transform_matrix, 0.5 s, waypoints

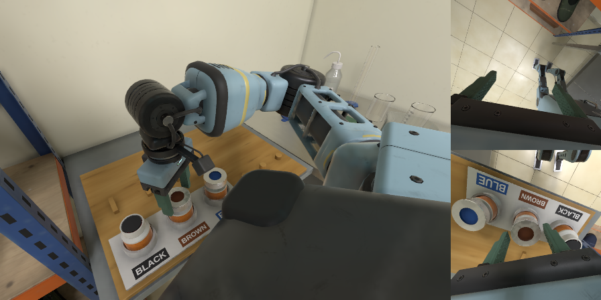R 381 -245 98, -1 0 -100, -25 97 0, 66. L 261 344 294, 0 0 -100, 0 -100 0, 110. Base. Head -56 40. Camera 140 -71 456, 43 -64 -64, -83 -55 0
right matrix: -0.968 -0.250 -0.007 0.381 -0.250 0.968 -0.005 -0.245 0.008 -0.003 -1.000 0.098; gripper: 0.066
left matrix: 1.000 0.001 0.000 0.261 0.001 -1.000 0.000 0.344 0.000 0.000 -1.000 0.294; gripper: 0.110
base: 0.000 0.000 0.000
head: -0.983 0.693

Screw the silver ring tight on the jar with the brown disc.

right matrix: -0.355 -0.935 -0.006 0.381 -0.935 0.355 -0.003 -0.245 0.005 0.005 -1.000 0.104
left matrix: 1.000 0.000 0.001 0.261 0.000 -1.000 0.001 0.345 0.001 -0.001 -1.000 0.294
head: -0.977 0.692
